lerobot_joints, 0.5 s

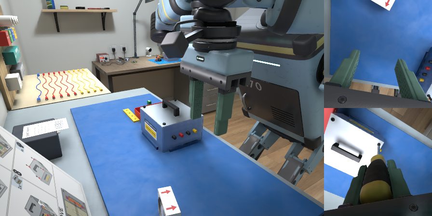R joints 134 4 -68 87 -75 114 -134, 426 28 246, -2 -2 -100, -69 73 0, 29. L joints 149 36 -103 83 -68 96 -133, 561 224 201, -1 -1 -100, 1 -100 1, 55. Torso joints 357. Base. Camera 779 472 365, -42 -81 -40, -88 47 -1
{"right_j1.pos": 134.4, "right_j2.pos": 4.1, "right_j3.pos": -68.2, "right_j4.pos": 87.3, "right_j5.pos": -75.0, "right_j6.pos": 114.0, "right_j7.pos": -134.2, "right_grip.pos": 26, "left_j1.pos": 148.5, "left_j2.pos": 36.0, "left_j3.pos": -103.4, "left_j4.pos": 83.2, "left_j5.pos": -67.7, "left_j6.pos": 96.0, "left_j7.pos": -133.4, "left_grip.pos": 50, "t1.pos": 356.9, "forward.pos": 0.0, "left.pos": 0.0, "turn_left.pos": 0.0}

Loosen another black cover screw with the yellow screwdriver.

{"right_j1.pos": 138.1, "right_j2.pos": 6.2, "right_j3.pos": -72.7, "right_j4.pos": 87.8, "right_j5.pos": -70.7, "right_j6.pos": 108.8, "right_j7.pos": -70.6, "right_grip.pos": 0, "left_j1.pos": 148.6, "left_j2.pos": 36.0, "left_j3.pos": -103.4, "left_j4.pos": 83.2, "left_j5.pos": -67.7, "left_j6.pos": 96.0, "left_j7.pos": -133.4, "left_grip.pos": 50, "t1.pos": 357.1, "forward.pos": 0.1, "left.pos": -0.1, "turn_left.pos": 0.0}
